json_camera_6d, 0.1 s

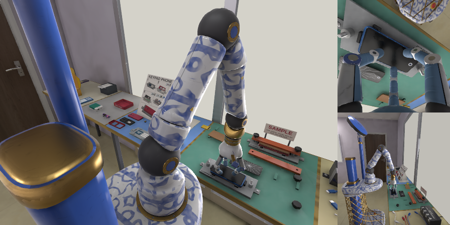R 248 242 748, 2 88 48, -79 -28 55, 46, tips 0 -31 146, 26 15 146, -26 15 146. Base. Camera 623, -3 -88 -48
{"arm": {"position": [0.248, 0.242, 0.748], "rotation": [-0.614, 0.392, -0.685, -0.789, -0.278, 0.548], "gripper": 0.046, "thumb": [0.000, -0.031, 0.146], "index": [0.026, 0.015, 0.146], "middle": [-0.026, 0.015, 0.146]}, "base": [0.000, 0.000, 0.000]}

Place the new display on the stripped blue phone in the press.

{"arm": {"position": [0.248, 0.243, 0.748], "rotation": [-0.614, 0.392, -0.685, -0.789, -0.278, 0.548], "gripper": 0.045, "thumb": [0.000, -0.033, 0.147], "index": [0.028, 0.016, 0.147], "middle": [-0.028, 0.016, 0.147]}, "base": [0.000, 0.000, 0.000]}
